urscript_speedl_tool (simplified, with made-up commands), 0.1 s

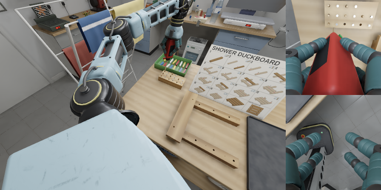R 450 402 -184, 0 100 0, 32 0 -95, 36, tips 19 -26 131, 19 26 131, -19 26 131, -19 -26 131. L 153 314 573, -3 100 0, 85 3 -52, 17, tips 19 17 130, 19 -17 130, -19 -17 130, -19 18 130. Base. Head 60 52. Camera 553, 0 78 62, 100 0 0

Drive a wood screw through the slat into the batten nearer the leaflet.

right: speedl(in_tool([0.000, 0.000, 0.000, 0.00, 0.00, 0.00]), a=5)
right: rq_move(174)
right: set_thumb([0.000, 0.000, 0.000])
right: set_index([0.000, 0.000, 0.000])
right: set_middle([0.000, 0.000, 0.000])
right: set_ring([0.000, 0.000, 0.000])
left: speedl(in_tool([-0.005, 0.004, 0.009, 0.00, 0.00, 0.00]), a=5)
left: rq_move(249)
left: set_thumb([0.000, 0.000, 0.000])
left: set_index([0.000, 0.000, 0.000])
left: set_middle([0.000, 0.000, 0.000])
left: set_ring([0.000, 0.000, 0.000])
set_base([0.000, 0.000, 0.00])
set_head([0.00, 0.00])
